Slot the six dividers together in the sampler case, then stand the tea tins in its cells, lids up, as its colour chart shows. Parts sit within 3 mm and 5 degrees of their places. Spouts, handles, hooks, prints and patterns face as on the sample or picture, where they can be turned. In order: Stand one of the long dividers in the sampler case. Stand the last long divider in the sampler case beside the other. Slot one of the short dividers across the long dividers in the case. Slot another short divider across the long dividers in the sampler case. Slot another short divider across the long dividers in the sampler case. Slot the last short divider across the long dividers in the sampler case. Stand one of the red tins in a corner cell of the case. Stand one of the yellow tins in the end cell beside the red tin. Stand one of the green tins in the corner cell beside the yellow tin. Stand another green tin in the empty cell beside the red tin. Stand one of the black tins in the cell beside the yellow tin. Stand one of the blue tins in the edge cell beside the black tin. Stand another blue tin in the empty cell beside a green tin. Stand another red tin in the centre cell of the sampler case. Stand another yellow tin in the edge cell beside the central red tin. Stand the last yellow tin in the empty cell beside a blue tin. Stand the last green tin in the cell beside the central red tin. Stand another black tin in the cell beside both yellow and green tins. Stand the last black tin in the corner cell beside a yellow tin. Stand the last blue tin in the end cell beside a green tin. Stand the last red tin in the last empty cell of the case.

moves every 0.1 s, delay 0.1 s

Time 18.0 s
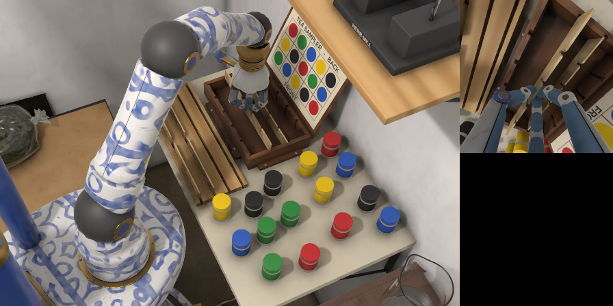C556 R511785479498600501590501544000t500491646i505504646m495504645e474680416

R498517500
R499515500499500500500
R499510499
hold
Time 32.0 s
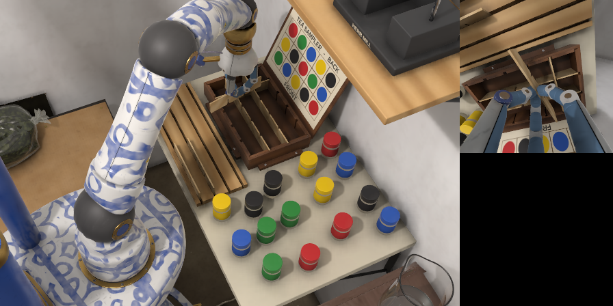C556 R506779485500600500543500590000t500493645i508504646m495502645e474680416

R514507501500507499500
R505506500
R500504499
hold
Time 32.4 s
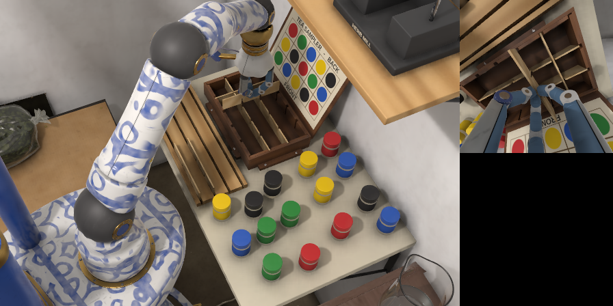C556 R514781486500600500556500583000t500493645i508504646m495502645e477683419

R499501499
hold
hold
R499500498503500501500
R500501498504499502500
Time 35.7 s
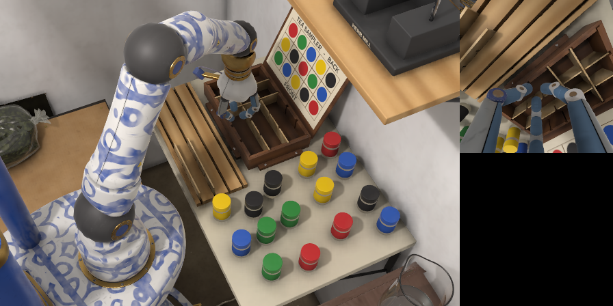C556 R502783468499600504572498570017t500483647i514508646m485508646e467672406

R466501452498517500500
R468503454498516501500
R472505460498513501500
R481508473499508501500
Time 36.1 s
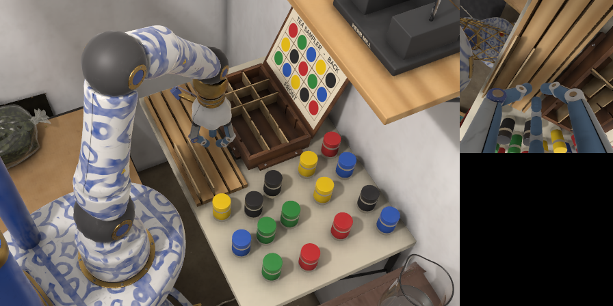C556 R489783449500600502586498551018t500483647i514508646m485508646e454666394

R490509486499504500500
R497507495
hold
hold
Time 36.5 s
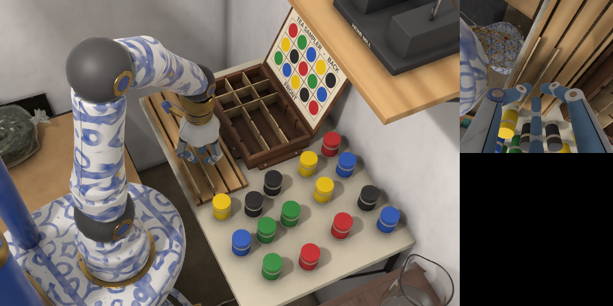C556 R484786441500600501590499543018t500483647i514508646m485508646e451665390

hold
R499507500
R499514500t500503500i498499500m502499500
R500515501t500505500i496498500m504498500
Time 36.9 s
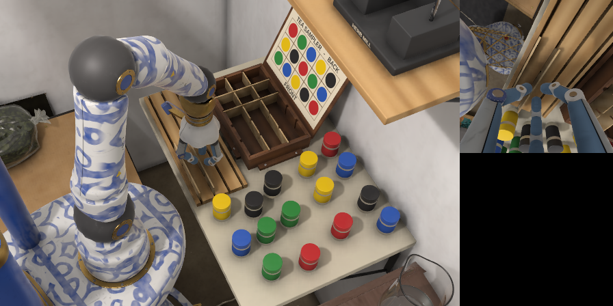C556 R484788441500600501590499544018t500483647i514508646m485508647e452665391

R499513500t500505500
R499508499500500500500t500505500i496497500m504497500
Rt500505500i496497500m504497500
Rt500501500i496497500m504497500
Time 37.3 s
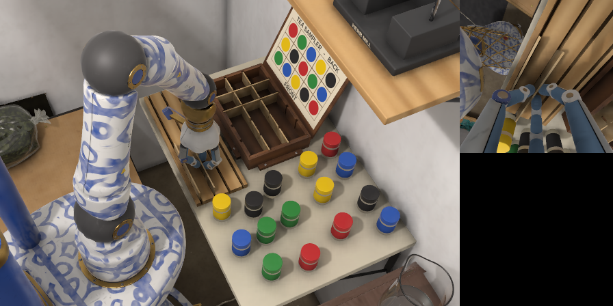C556 R485793442500600501590500544008t500489647i510506647m489506647e455666395

Ri500500499m505497500
Rt500500499i501500499m506497499
Rt500507497i494496497m506496496
Rt500516492i482489489m515490488
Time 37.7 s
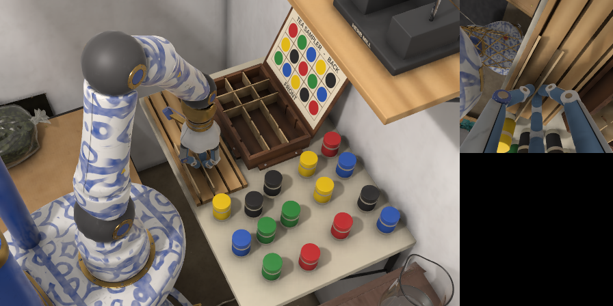C556 R485792442500600501590500544004t500488647i509506646m494505647e455666395

R499499499t500523487i474485481m523485480
R499492499t500524485i474484479m525484478
R500484500i474484478
R500475500500499500500m525484478
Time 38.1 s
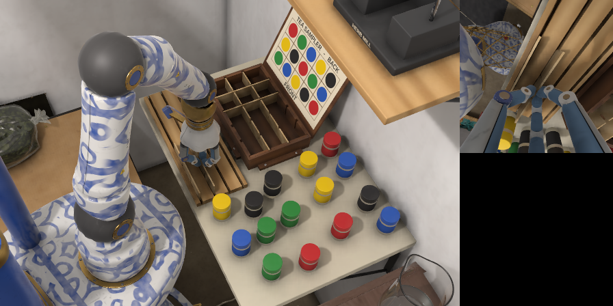C556 R485790442500600501590500544000t500491646i505504645m495504646e454666394

R502471502500496500500
R508476509500488500500
R515485516500480500500
R520493520500474500500
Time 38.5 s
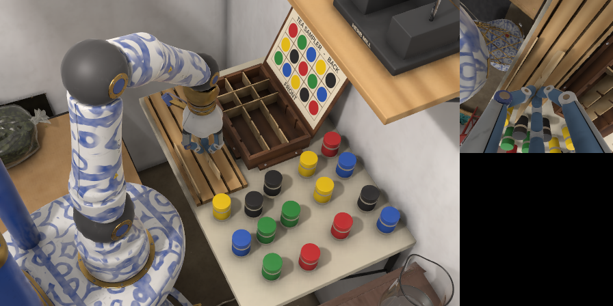C556 R487780444500600501584499554000t500491646i505504645m495504646e450665389

R522497521500470500500
R522500522500468500500
R522501522500467500500
R522501521500467500500e533513520
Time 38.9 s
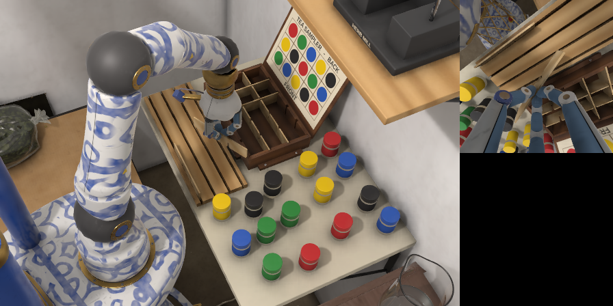C556 R496778454499600500554500584000t500491646i505504645m495504646e457667395

R522500521501468499500
R522501522501468500500
R521501522501468500500
R521501522501468500500
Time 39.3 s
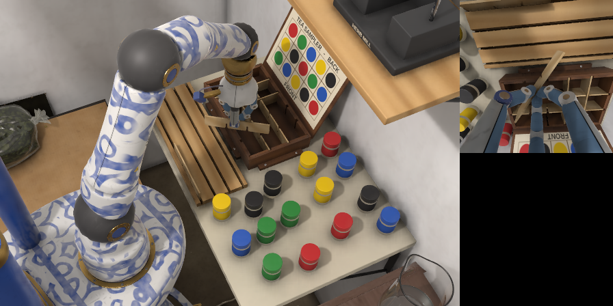C556 R505778463499600500509500600000t500491646i505504645m495504646e467671401

R522500521501468499500
R521501521501471499500
R520503520501475499500
R515505515501484499500
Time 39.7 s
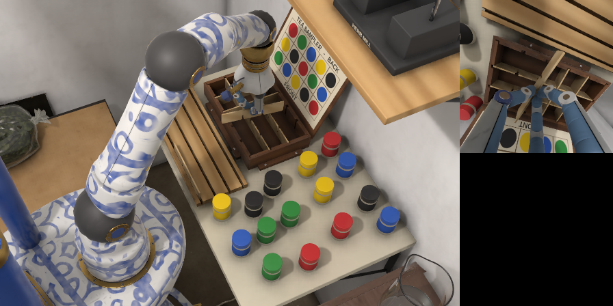C556 R515779473499600500466499594000t500491646i505504645m495504646e477677407

R509507509500492500500
R503506504
R501505501
hold
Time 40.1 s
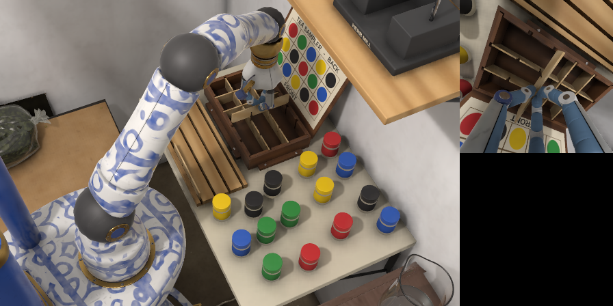C556 R518781477499600500456500590000t500491646i505504645m495504646e482681410

R499501498501500499500
R499500499
hold
hold
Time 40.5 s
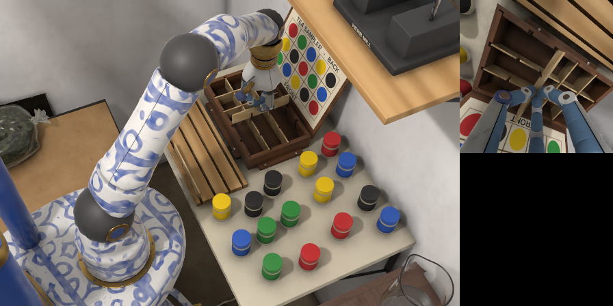C556 R519781477500600501456499590000t500491646i505504645m495504646e482681410

R498500497499500500500
R498500496498500500500
R499501497
R499503499
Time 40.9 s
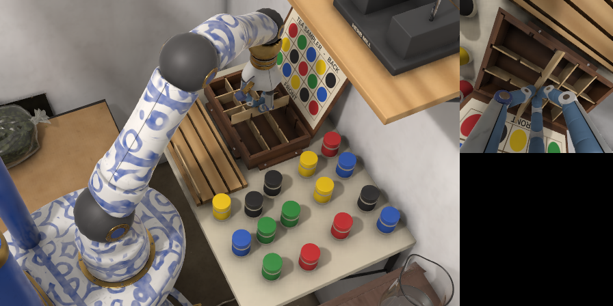C556 R518781476500600499456501590000t500491646i505504645m495504646e482681410

R499505499
R499506499
R499509499
R498513499
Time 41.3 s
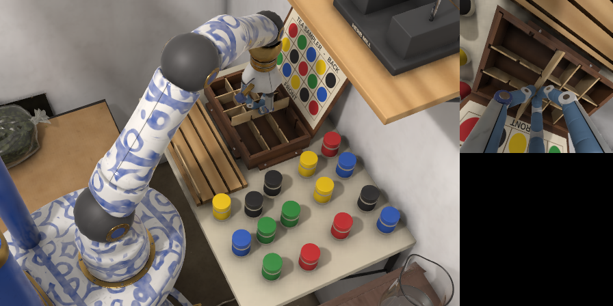C556 R518784476500600499456501590000t500491646i505504645m495504646e482682411

R498517499i475484479
R499519499
R499516499
R499510499
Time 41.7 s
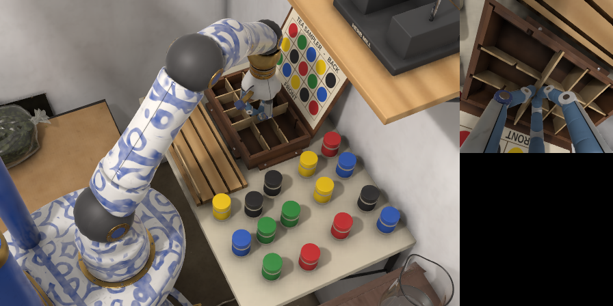C556 R518790476500600499456501590000t500491646i505504645m495504646e484684413

R499505498
hold
R499501499
hold
Rt500518489i480488485m520488484
R499500499t500506497i493495496m507495496
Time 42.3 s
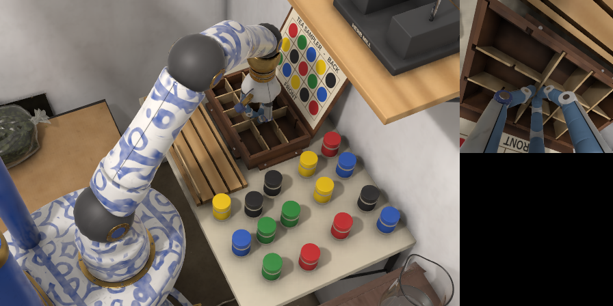C556 R518792476500600499456501590000t500491647i505505645m494505646e485685414

Rt500499500i501500500m499500500
Rt500499500i501500500m499500500
Rt500499499i501501499m499501499
Rt500498499i502501499m499501499
R499499499t500497500i503501500m498501500
R499493499t500498500m498501500
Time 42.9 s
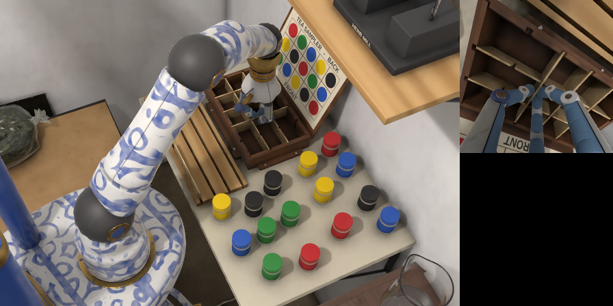C556 R518792476500600499456501590005t500488646i506506645m492506646e484685414

R498486498t500498500i505502501m496502500
R493480494500498500500t500497500i506502501m495502500
R487478488500496500500
R476484478500492500500m497501501
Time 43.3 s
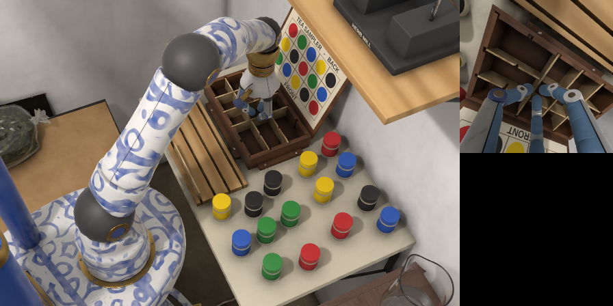C556 R517785475500600499454501589014t500484646i512508646m488508646e482682411

R466492469500488500500
R460498464501486500500
R459500463500486501500i501500501
R459501463500486501500
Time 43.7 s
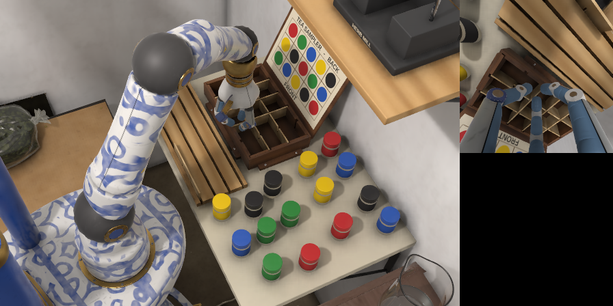C556 R503782462501600500440500580017t500483646i514508646m486509647e472673402

R460500464500486501500
R460500464500486501500
R460501464500486501500
R464503468500488501500
